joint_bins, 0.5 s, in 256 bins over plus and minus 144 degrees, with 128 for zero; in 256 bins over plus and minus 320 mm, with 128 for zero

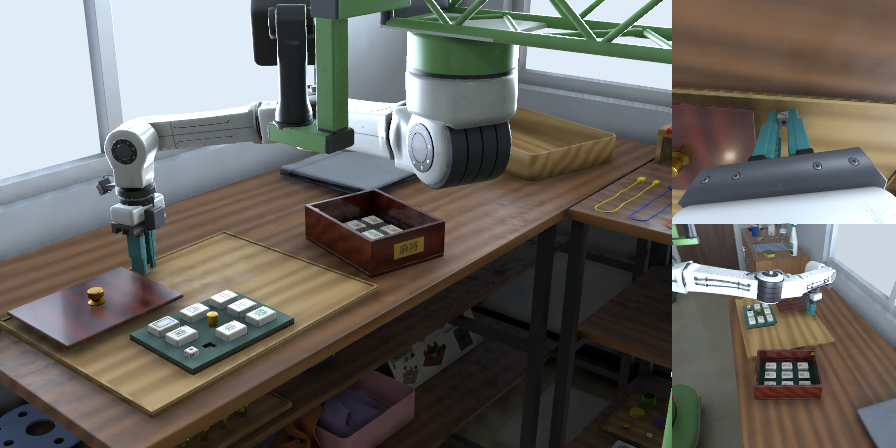R joints 24 82 -94 57 -95 82 18, 939 83 27, 0 0 -100, 26 -97 0, 15. Torso joints 312. Base. Camera -253 926 675, 60 -70 -38, -76 -65 -1

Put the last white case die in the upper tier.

133 132 128 147 129 131 125 19 128 128 128 128
